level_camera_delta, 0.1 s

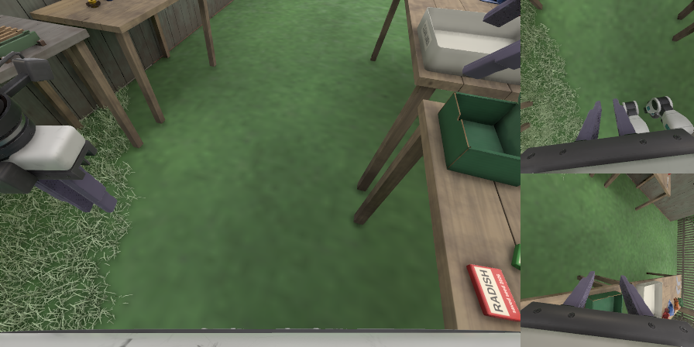R 290 126 303, 0 77 64, 35 -60 72, 60. L -279 337 192, 0 100 9, 100 0 -1, 28. Base. Head 0 53. Camera 1261, 0 80 60, 100 0 0

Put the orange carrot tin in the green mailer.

R500500500500500500500 L500500500500500500500 B455503428
